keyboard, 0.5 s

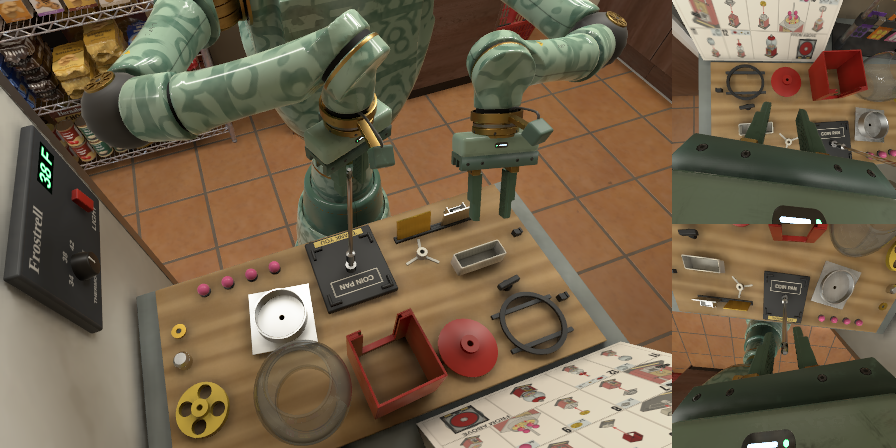R 3 479 391, 1 100 0, -78 1 -63, 26. L 218 530 366, 4 82 -57, -100 0 -8, 36. Base. Camera 792, -3 84 55, 100 4 0

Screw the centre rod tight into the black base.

R> x26
